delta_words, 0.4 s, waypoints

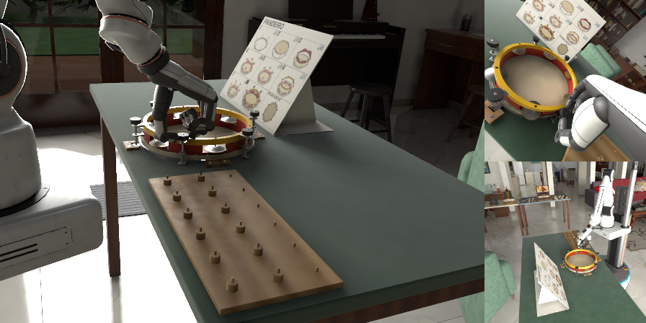R -105 371 994, 0 100 0, 82 0 58, 12, tips 24 42 155, 25 91 157, 9 62 105, -14 57 94, -30 55 84. Base. Camera 426, 2 38 92, 100 -6 0

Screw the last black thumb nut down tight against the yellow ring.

R right 0 close 12t501507497i501491497m500499495r500500496l501501496 B500500500
